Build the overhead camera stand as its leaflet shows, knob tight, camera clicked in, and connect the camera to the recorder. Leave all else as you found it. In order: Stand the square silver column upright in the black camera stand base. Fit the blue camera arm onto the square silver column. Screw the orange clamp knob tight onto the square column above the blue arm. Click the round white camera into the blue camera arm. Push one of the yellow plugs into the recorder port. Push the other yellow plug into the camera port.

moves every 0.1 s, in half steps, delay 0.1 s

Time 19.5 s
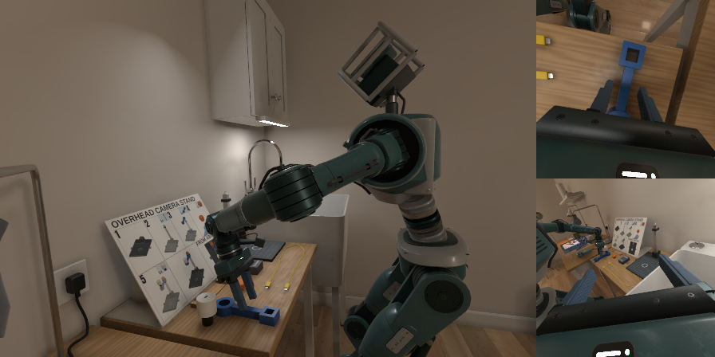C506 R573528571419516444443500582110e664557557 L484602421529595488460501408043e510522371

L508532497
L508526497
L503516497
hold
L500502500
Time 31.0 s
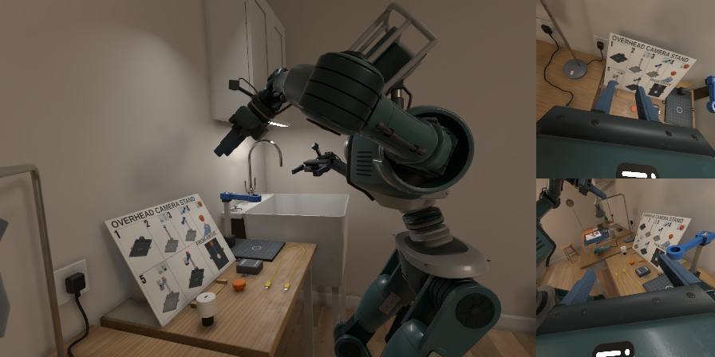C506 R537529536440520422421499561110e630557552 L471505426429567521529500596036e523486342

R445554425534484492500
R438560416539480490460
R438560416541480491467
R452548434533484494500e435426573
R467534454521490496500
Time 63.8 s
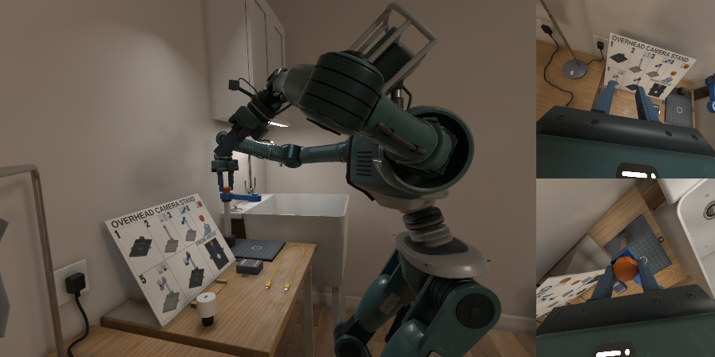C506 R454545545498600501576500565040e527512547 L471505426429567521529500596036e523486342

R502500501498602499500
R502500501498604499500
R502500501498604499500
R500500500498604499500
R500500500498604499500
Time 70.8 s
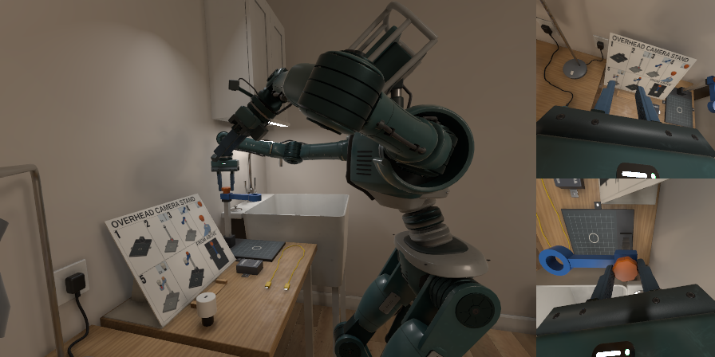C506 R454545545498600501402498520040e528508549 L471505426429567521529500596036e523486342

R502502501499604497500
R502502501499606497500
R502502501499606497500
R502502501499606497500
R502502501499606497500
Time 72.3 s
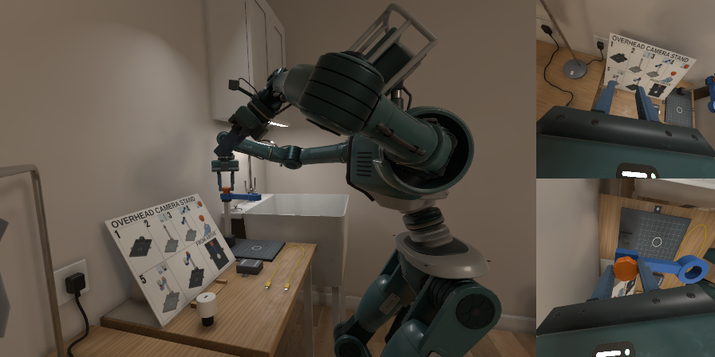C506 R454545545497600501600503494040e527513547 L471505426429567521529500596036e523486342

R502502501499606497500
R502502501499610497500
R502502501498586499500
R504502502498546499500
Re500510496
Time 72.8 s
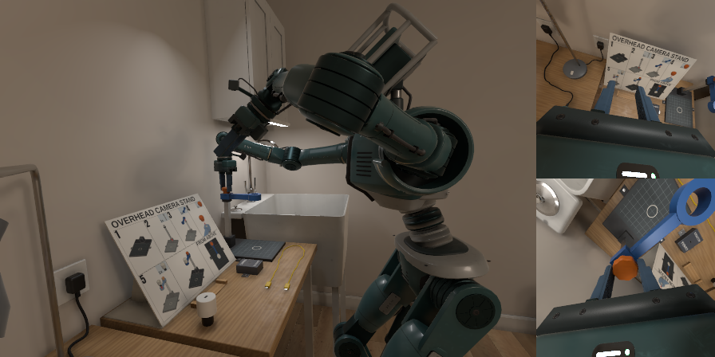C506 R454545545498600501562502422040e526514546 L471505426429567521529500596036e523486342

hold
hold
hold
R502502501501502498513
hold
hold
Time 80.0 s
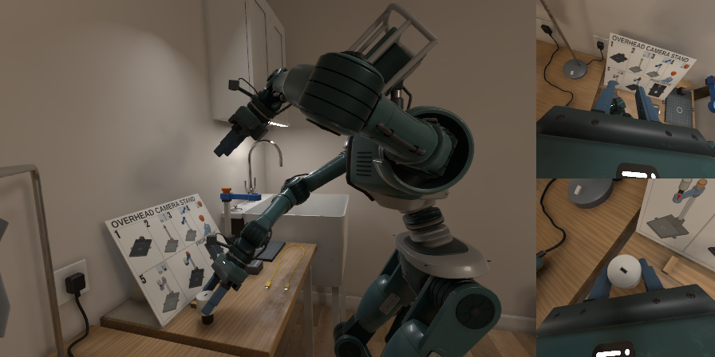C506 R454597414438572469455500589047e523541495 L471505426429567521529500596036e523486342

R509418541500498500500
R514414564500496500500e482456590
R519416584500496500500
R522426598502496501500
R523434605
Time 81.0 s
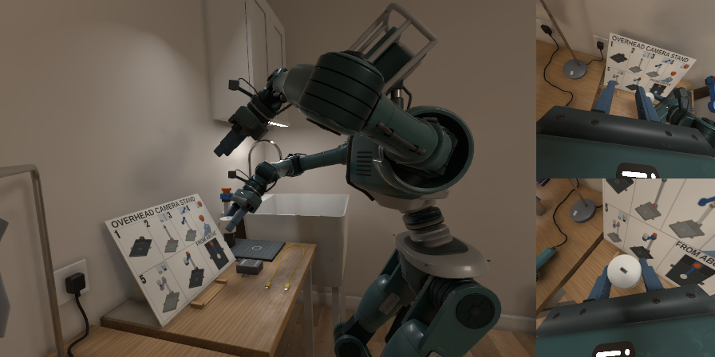C506 R465559460438571467452499588047e527522545 L471505426429567522529500596036e523486342

R524444610
R525444612
R525444610502498501500
R525444610
R525442610500498500500
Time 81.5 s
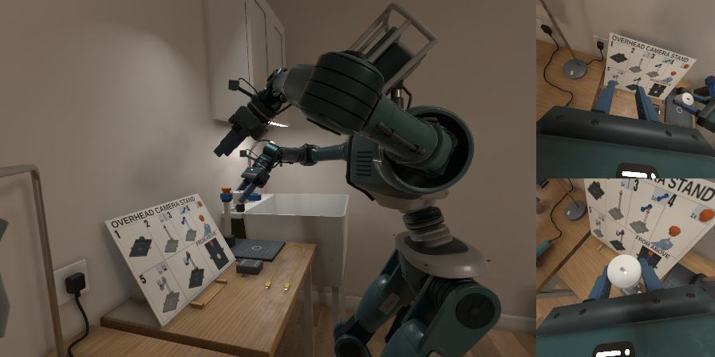C506 R472544490439572466450498586047e546513568 L471505426429567522529500596036e523486342

R524444614e594472550
R526450615500498500500
R525462612500496500500
R524476610
R520492593500498500500
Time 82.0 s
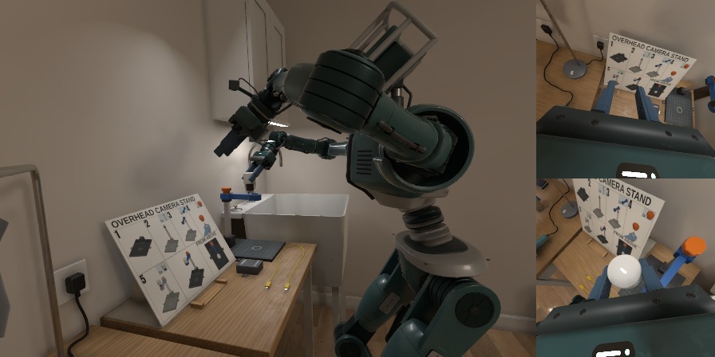C506 R479531521440572464448499585047e571507580 L471505426429567521529500596036e523486341

R513514562
R507522531
R502514512
hold
hold
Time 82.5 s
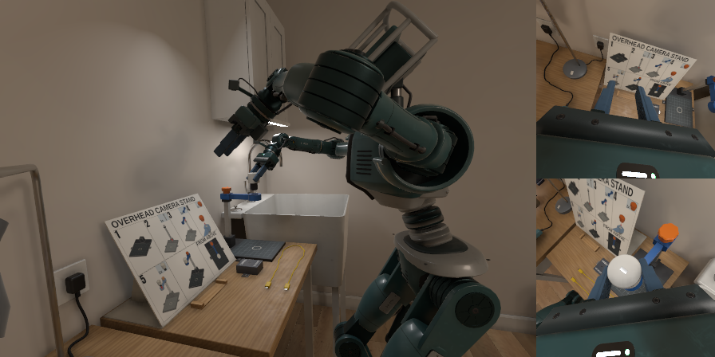C506 R482534532440572464447499585047e582507583 L471505426429567521529500596036e523486341

R500500500
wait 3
R502512501499500502500
R503524503498500504500
R503526503
R501526503
R500532500
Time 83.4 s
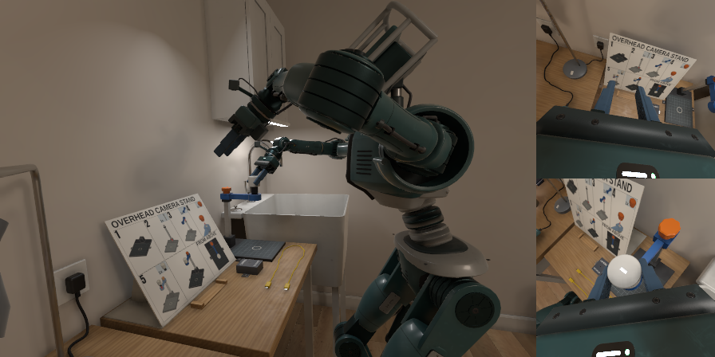C506 R482538533439571463447499585047e584508583 L471505426429567521529500596036e523486342

R498536499
R498532499
R496526498
R494522498
R494526500
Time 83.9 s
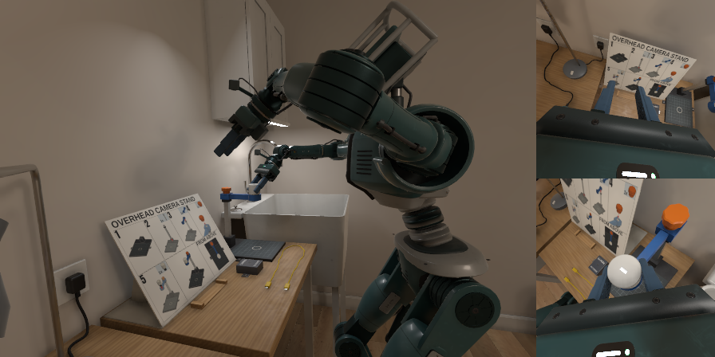C506 R482545533439570463447499585047e584509583 L471505426429567521529500596036e523486342

R495518502
R498510504
R498500504
R500496504
R501494503
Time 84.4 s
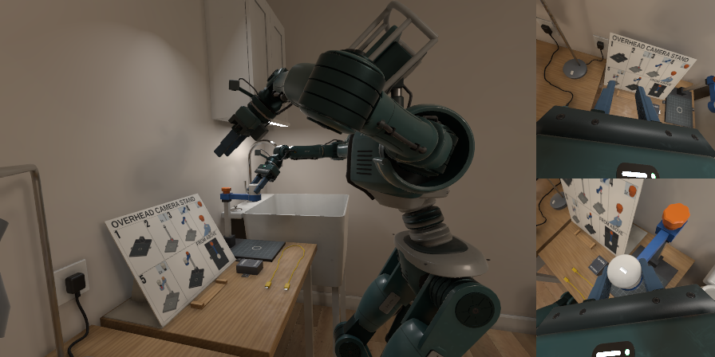C506 R482546532439570463447498585047e584509583 L471505426429567521529500596036e523486341

hold
hold
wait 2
R502496501502500501519
hold
hold
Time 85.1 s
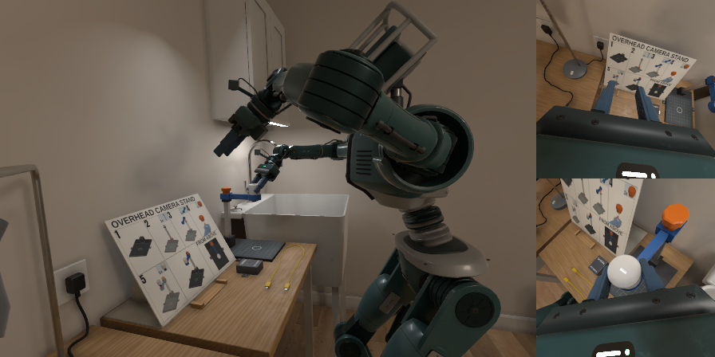C506 R482545533439570463447498585053e584509583 L471505426429567521529500596036e523486342

hold
hold
hold
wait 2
R512482507
R524462514
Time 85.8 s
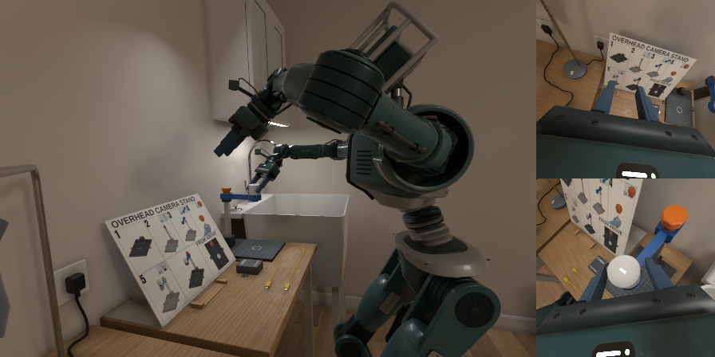C506 R482545533439570464447498585066e584509583 L471505426429567521529500596036e523486342

R536444517500498500500
R540436512501490498466
R531436487501472498500
R518448456498456499500
R511484427498452499500
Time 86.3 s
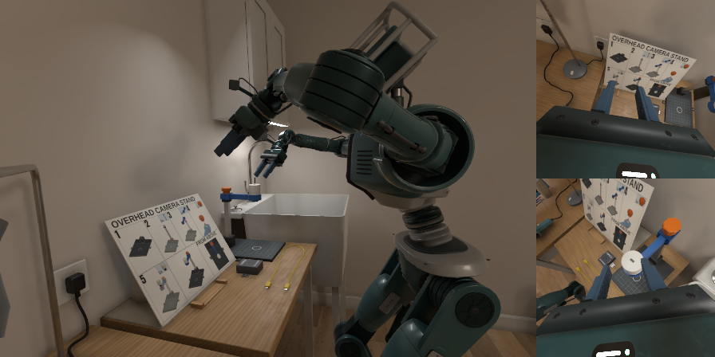C506 R491529533445571456436498577048e591506583 L471505426429567521529500596036e523486341

R510524409500456500500
R509554402500466500500e452510495 Le502500501
R506572407498476499500
R507576412498482499500
R508578412500482500500
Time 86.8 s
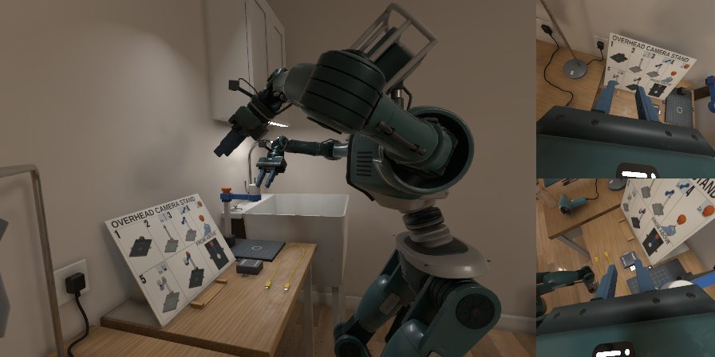C506 R493540509463571440414499551032e578508582 L471505426429567521529500596036e523486342

R507578410500482500500
R507578412500482500500
R508580412500484500500
R507582416500484500500e436534467
R506586424500486500500
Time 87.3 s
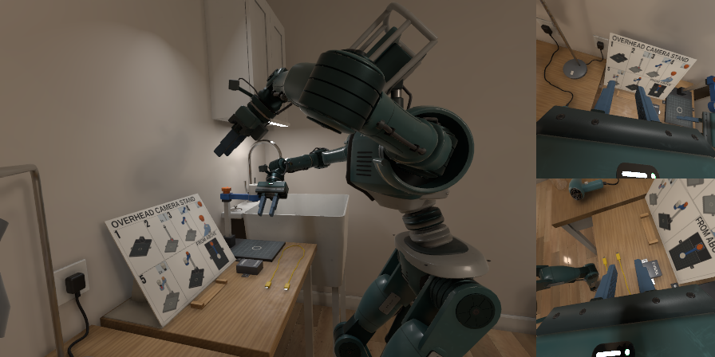C506 R496562484474571434407499536032e562517576 L471505426429567521529500596036e523486342

R505592431500488500500
R504598443498492499500
R503602451500494500500
R501600457
R497592460500498500500e475544461
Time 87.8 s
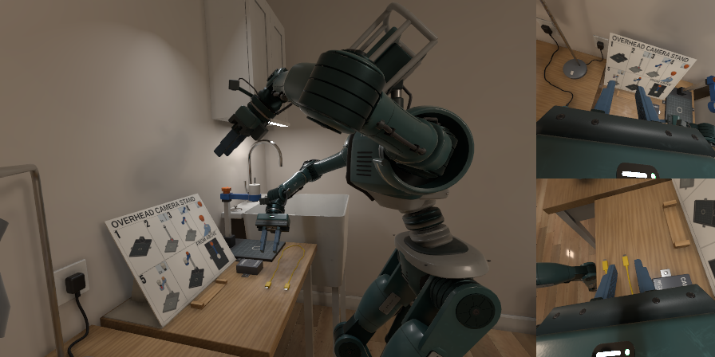C506 R497588467481571432404500527032e549530566 L471505426429567521529500596036e523486342

R496570468
R494546478
R496524488
R500510496
hold
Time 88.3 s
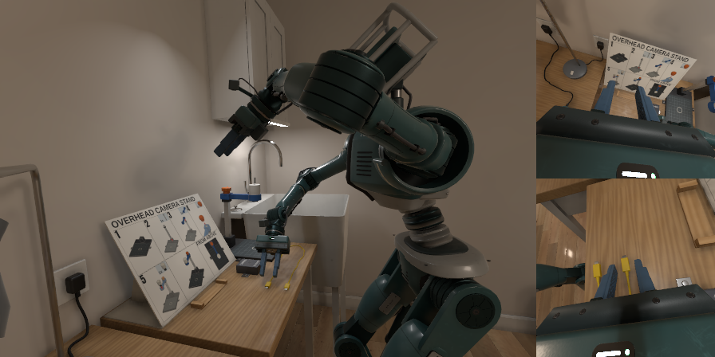C506 R496602460481571432403500526032e544539558 L471505426429567521529500596036e523486342

hold
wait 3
R499508493
R497518486
R498520484
R499516487
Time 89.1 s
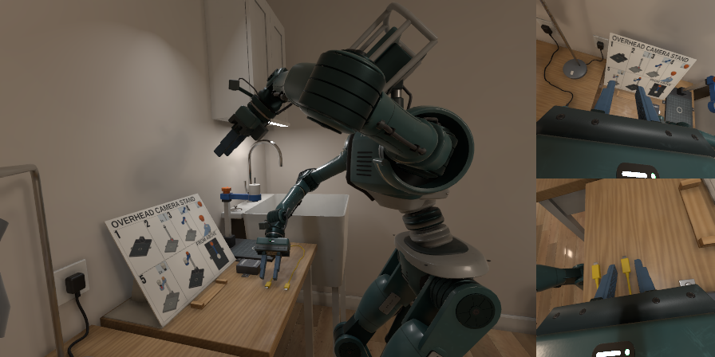C506 R496605459481571432404500526032e544540556 L471505426429567521529500596036e523486342

R499510493
R499504497
hold
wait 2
R500500500500500500468
hold
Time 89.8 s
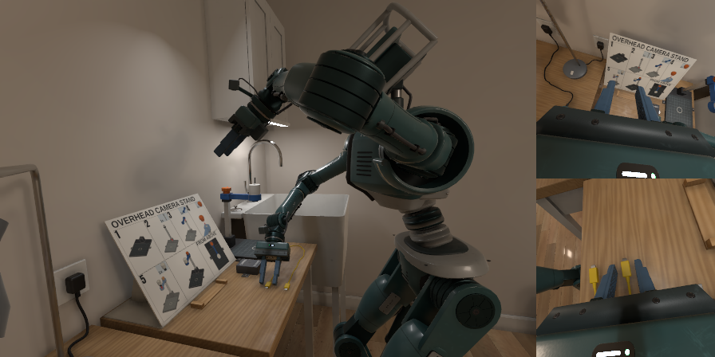C506 R495607457481571432404500526032e543542554 L471505426429567521529500596036e523486342

hold
hold
hold
hold
R500488500
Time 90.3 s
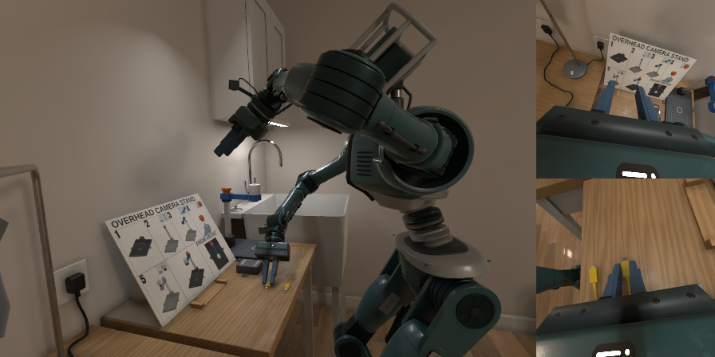C506 R495607457481571432404500526014e543542554 L471505426429567521529500596036e523486342

R500466500502498501500
R498450504506492500500
R500446511518482499500
R499454519529472497500
R496464524538464498500
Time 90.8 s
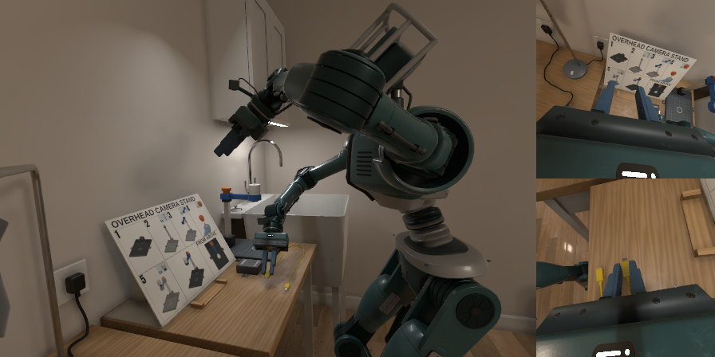C506 R495598458485575436402498520014e540536556 L471505426429567521529500596036e523486342

R494474530543460501500
R493480532548456505500
R491486533547456511500
R487490536547456517500e463448463
R485496537544458525500
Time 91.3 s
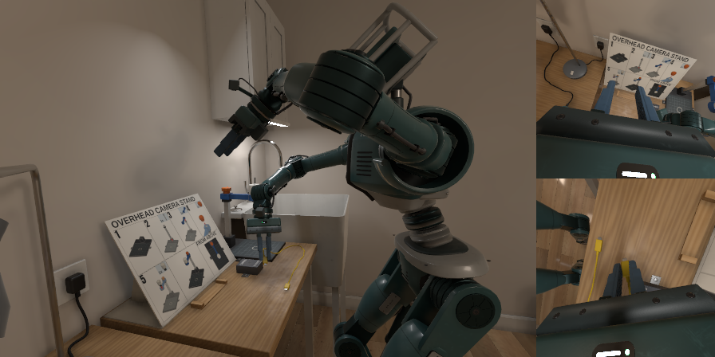C506 R493591467501595469402494481014e529523548 L471505426429567521529500596036e523486342

R481500535542458530500
R480504533541458532500
R480502533540458534500
R481502531538458533500
R479500530538458533500
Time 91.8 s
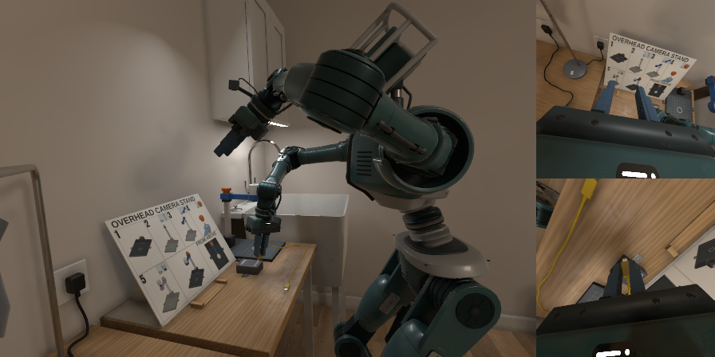C506 R488591476478597505422485439014e523513541 L471505426429567521529500596036e523486342

R477500529538458533500
R478498528538460533500
R481498525534462532500
R483498521530468528500
R488506514522476520500
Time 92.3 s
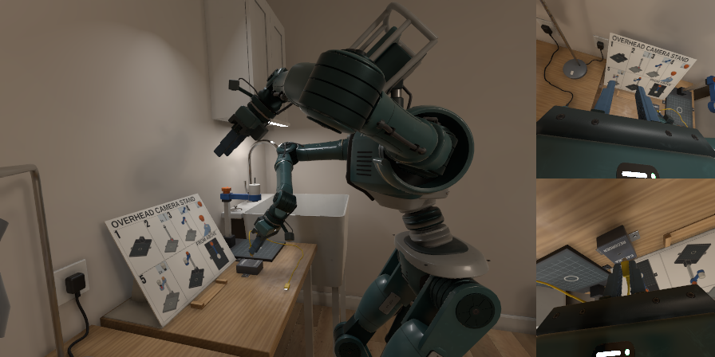C506 R482590484444580521456493411014e521508537 L471505426429567521529500596036e523486342

R492520508514484512500
R498524506508492506500
R499514502
R500504500
hold
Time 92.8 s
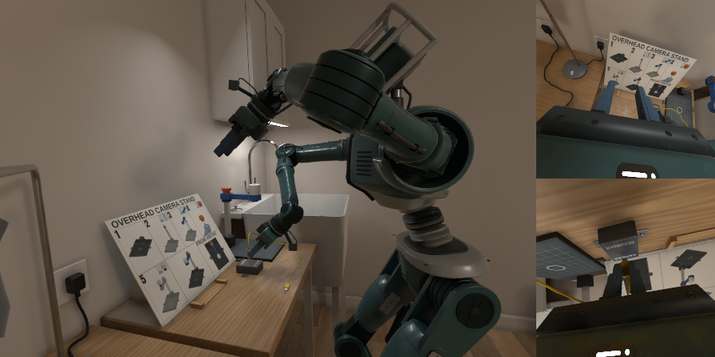C506 R480594486433571523469501405014e520511534 L471505426429567521529500596036e523486342

hold
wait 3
R499510502
R498518504
R498516504501500503500
R500512500
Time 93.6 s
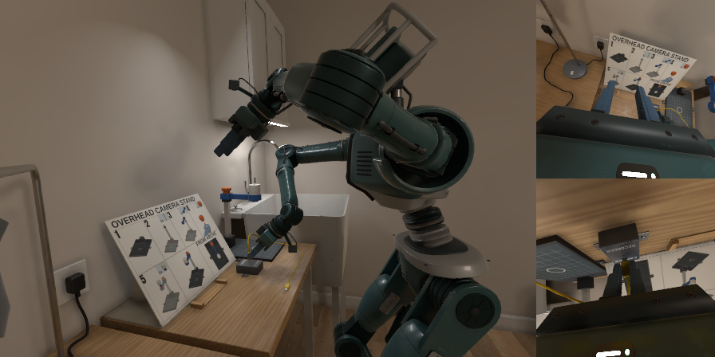C506 R480596487433571523468501405014e520512534 L471505426429567521529500596036e523486342

R500512500500502500500
R497516501499502497500
R497520503498500495500
R495522502
R495522502
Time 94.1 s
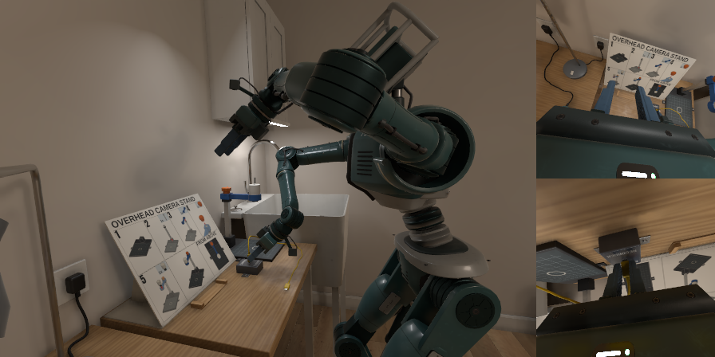C506 R480598487433570523468501405014e520514533 L472504426429567521529500596036e523486342

hold
R499508502
R499502502500500500500
R500500500
hold
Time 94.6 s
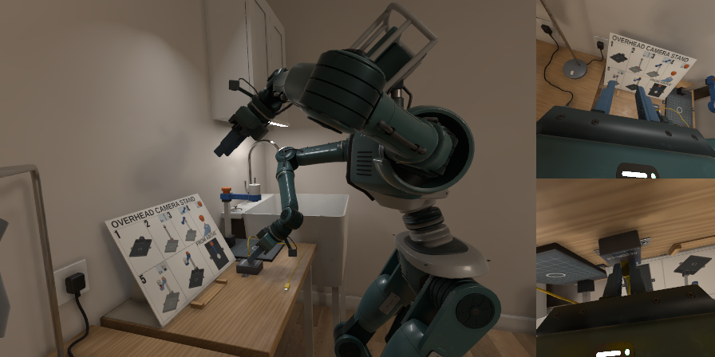C506 R480599487433570523468501405014e520514533 L471505426429567521529500596036e523486341

hold
hold
hold
R500500500500500500519
hold
hold
